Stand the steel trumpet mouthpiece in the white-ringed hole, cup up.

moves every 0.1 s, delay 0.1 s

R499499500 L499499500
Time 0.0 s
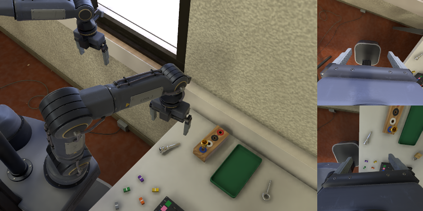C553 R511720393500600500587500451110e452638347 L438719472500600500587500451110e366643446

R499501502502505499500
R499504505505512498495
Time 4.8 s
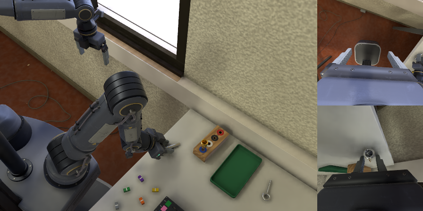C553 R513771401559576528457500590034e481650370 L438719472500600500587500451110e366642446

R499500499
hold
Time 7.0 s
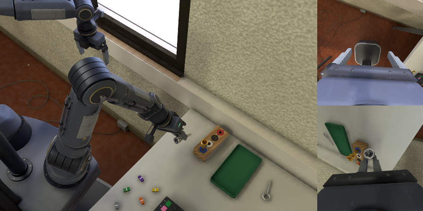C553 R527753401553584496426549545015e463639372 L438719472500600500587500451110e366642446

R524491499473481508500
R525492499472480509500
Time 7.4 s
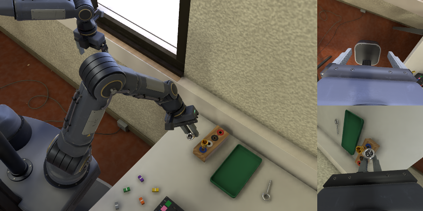C553 R537750401548585477414550504015e468643380 L438719472500600500587500451110e366642446

R521496499473481512500
R518496498474482513500
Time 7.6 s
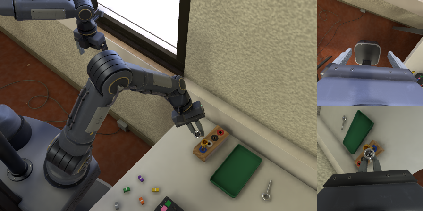C553 R542749401545583467411542483015e472646384 L438719472500600500587500451110e366642446

R516497498475482515500
R513498498478484514500
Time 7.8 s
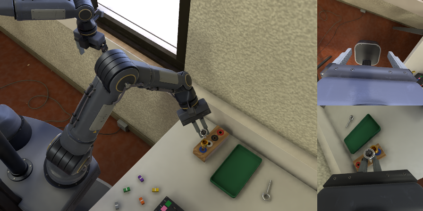C553 R546748401542580457411529465015e475649389 L438719472500600500587500451110e366642446

R510499498481487512500
R506502499487492508500
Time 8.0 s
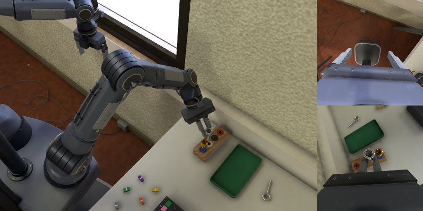C553 R550748400539575447414509449015e480654394 L438719472500600500587500451110e366642446

R502507499
R500507499
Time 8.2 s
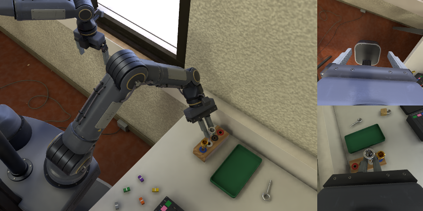C553 R551749400538573444416502445015e481656396 L438719472500600500587500451110e366642446

R499503500
hold
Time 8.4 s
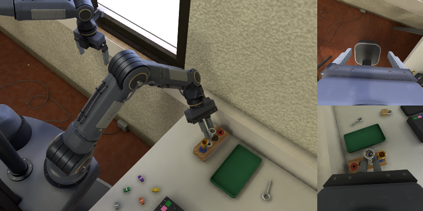C553 R551751400538573443417500445015e481657397 L438719472500600500587500451110e366642446

R498499500500500500500
hold
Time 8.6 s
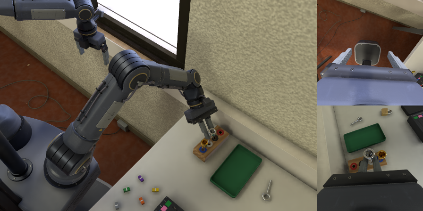C553 R551751400538573443417500445015e481657397 L438719472500600500587500451110e366642446

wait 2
R498497499
hold
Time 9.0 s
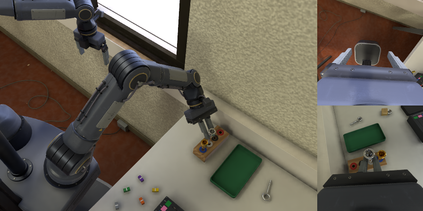C553 R551751400538573443417500445015e481657397 L438719472500600500587500451110e366642446

hold
hold
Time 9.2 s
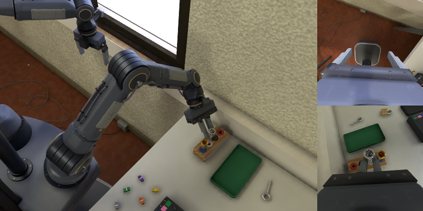C553 R551751400538573443417500445015e481657397 L438719472500600500587500451110e366642446

R499500499
R500502499
R500505499
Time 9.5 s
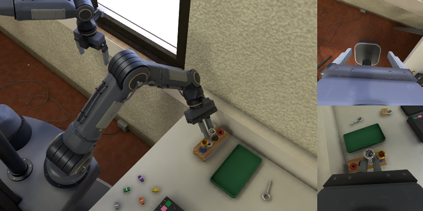C553 R551751400538573443417500445015e481657397 L438719472500600500587500451110e366642446

R499507499
R498505499
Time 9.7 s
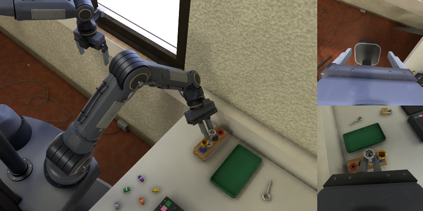C553 R551753400538573443417500445015e482658397 L438719472500600500587500451110e366642446

hold
R499499500
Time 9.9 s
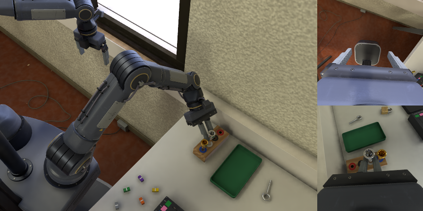C553 R551754400538573443417500445015e482658397 L438719472500600500587500451110e366642446

hold
R499500500
R499505500
R499511500
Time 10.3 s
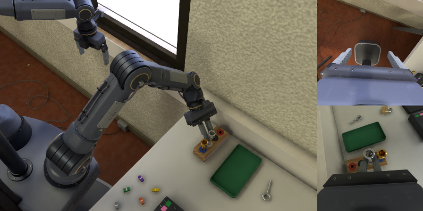C553 R551754400538573443417500445015e482658398 L438719472500600500587500451110e366642446

R499513500
R499511500
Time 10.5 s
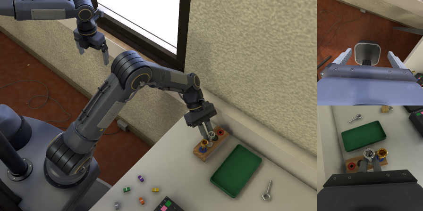C553 R551756400538573443417500445015e483659399 L438719472500600500587500451110e366642446

R499507499
R499503499
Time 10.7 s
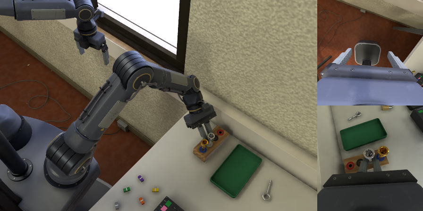C553 R551759400538573443417500445015e484661400 L438719472500600500587500451110e366642446

hold
hold
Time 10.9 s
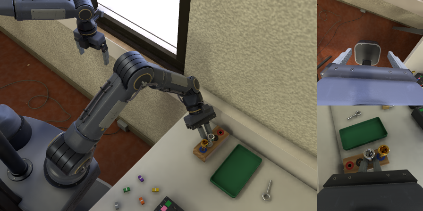C553 R551760400538573443417500445015e484661400 L438719472500600500587500451110e366642446

R499500499500500500510
R499500499500500500509
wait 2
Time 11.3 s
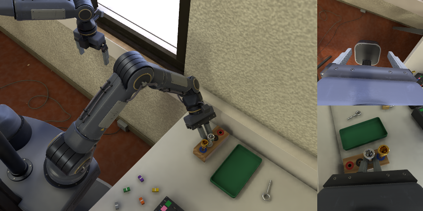C553 R551760400538573443417500445015e484661400 L438719472500600500587500451110e366642446

hold
hold
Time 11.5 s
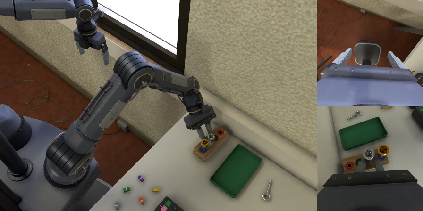C553 R551760400538573443417500445024e484661400 L438719472500600500587500451110e366642446

R497495503
R493488508
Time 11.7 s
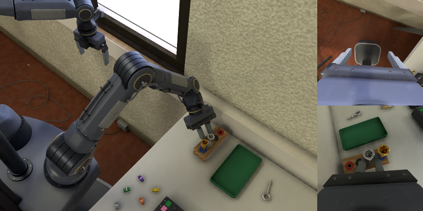C553 R551760400538573443417500445024e484661400 L438719472500600500587500451110e366642446

R488478516
R483469524
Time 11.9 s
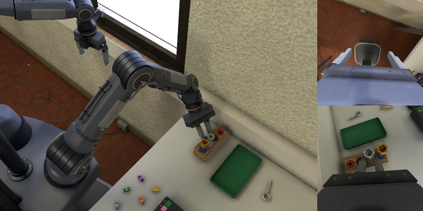C553 R549757402538573443417500445024e483660400 L438719472500600500587500451110e366642446

R482464526500500500521e483487501
R484462524e484488500
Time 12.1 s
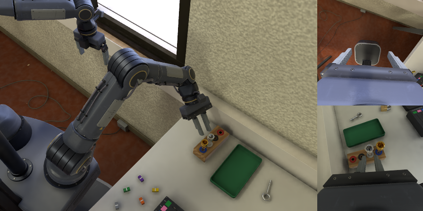C553 R545749408538573443417500444024e479656399 L438719472500600500587500451110e366642446

R488469517e488491499
R494485507
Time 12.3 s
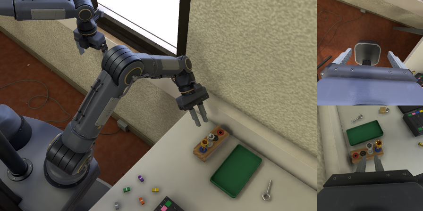C553 R543743412538573443417500444024e477655399 L438719472500600500587500451110e366643446

R497496501
hold
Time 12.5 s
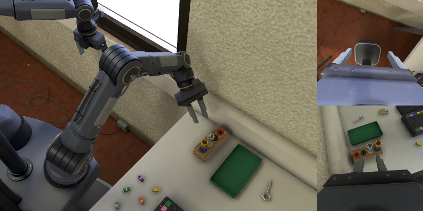C553 R542741413538573443417500444042e476654399 L438719472500600500587500451110e366643446

R499499500
hold
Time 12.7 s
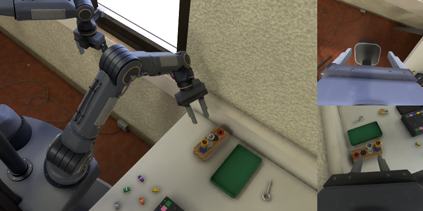C553 R542741413538573443417500445045e475654399 L438719472500600500587500451110e366643446

hold
hold
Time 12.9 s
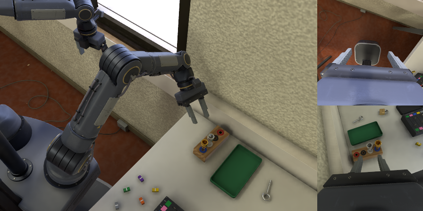C553 R542741413538573443417500445045e476654399 L438719472500600500587500451110e366643446

hold
hold
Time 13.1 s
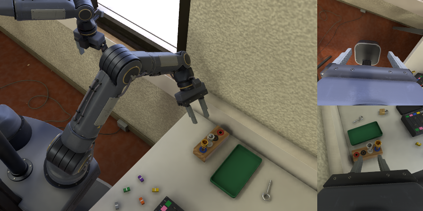C553 R542741413538573443417500445045e476654399 L438719472500600500587500451110e366643446

hold
hold
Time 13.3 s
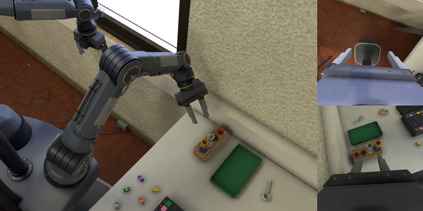C553 R542741413538573443417500445045e476654399 L438719472500600500587500451110e366643446

done
